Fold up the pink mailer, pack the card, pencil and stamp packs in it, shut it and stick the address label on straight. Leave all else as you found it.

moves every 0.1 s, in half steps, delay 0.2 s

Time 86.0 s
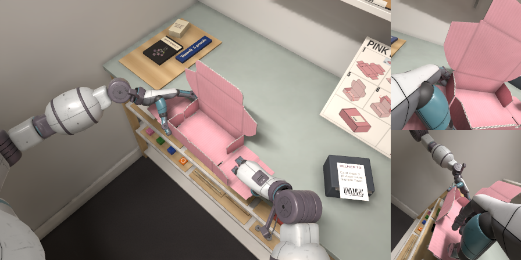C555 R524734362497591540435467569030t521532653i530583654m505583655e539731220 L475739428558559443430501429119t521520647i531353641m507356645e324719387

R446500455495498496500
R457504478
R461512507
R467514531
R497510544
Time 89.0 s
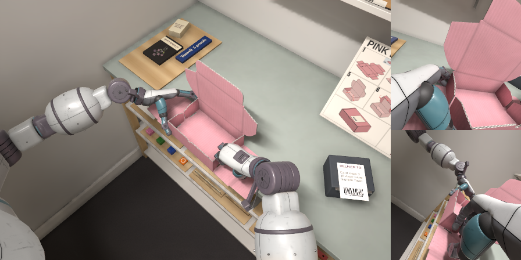C555 R513734374494595532434473570031t521532653i530583654m506584655e538729239 L475739428558559444430501429119t521520647i531353641m507356645e324719387

R499502502500500500500i499500500 Lt499492502i499503502m499506502
hold
R501500496501500503500t500501500i500499500m500498499
R511494476510502512500t501500500i500501500m500499500
R520490452519504524500t501508499i500495499m500497499
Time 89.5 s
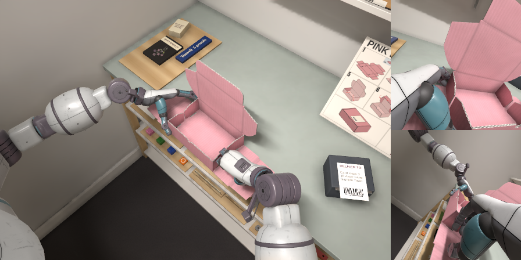C555 R514734371495593535434471569031t521532653i530583654m506584655e538731232 L475739428558559444430501429119t522520647i530352641m507356645e324719387

R525490439524504528500t500500501i500500501m500499500
R523494436525502531500t500502500i500499500
R513506436525502531500t501511497i500493498m500495499
R502518437523504530500t499500500i500499500m500499500
R492526435523504530500t500505499i500497500m500499500
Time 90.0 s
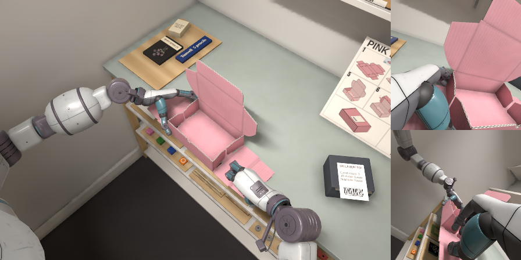C555 R518731358477582552446444563026t522535653i530582654m506581654e532738214 L475739428558559444430501429119t522520647i530353641m507356645e324719386

R487530436523504530500t499494502i500503502m500502501
R488536440522504527500t500496501
R491540450521502525500i500502500
R495556466513500516500
R501572485505500508500 Lt498492503i500504502
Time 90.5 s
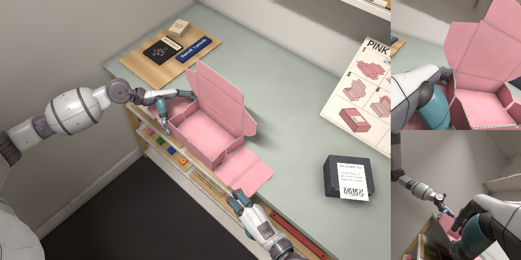C555 R515737341461561569466421550023t521537653i530580655m506580654e512752194 L475739428558559444430501429119t522520647i530353641m507356645e324719386

R506586496e464520504
R510592502e473518509
R516574510500500500500e487512519
R527546520
R547522541
